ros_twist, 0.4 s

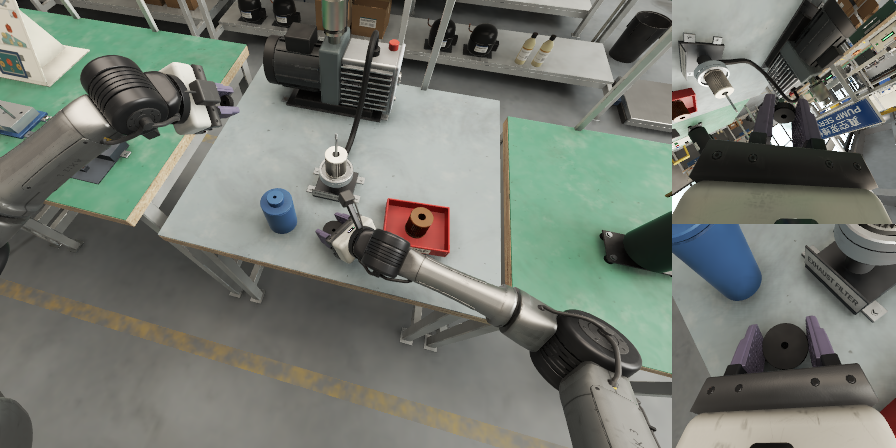R 514 99 25, 42 71 -56, 86 -51 0, 51. L 601 323 261, 76 -23 -60, 64 42 65, 24. Camera 222 16 621, 45 12 -88, 25 -97 0

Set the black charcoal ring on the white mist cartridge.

right_twist: {linear: {x: 0.014, y: 0.002, z: 0.106}, angular: {x: 0.00, y: 0.00, z: -0.02}}
right_gripper: {position: 0.046}
left_twist: {linear: {x: 0.000, y: 0.000, z: 0.000}, angular: {x: 0.00, y: 0.00, z: 0.00}}
left_gripper: {position: 0.000}
